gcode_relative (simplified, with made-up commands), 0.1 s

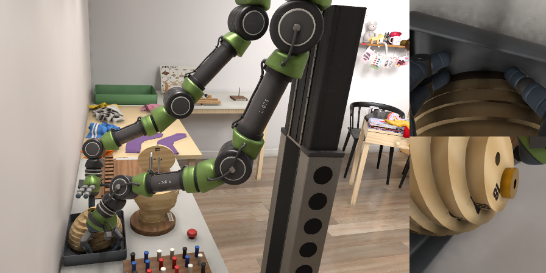R 623 -9 89, 4 86 -51, 2 51 86, 126, tips 0 -99 130, 12 102 129, -12 102 129. L 561 81 16, 3 -10 -100, 96 28 0, 56, tips 0 37 145, 12 -35 146, -12 -37 147. Base. Camera 414 1035 740, -15 -93 -33, -99 14 7

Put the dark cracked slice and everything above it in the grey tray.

T1 G91 G1 X1.1 Y-2.8 Z0.6
T2 G91 G1 X-0.7 Y2.7 Z0.0 A0.1 B0.1 C-0.2 S57.4
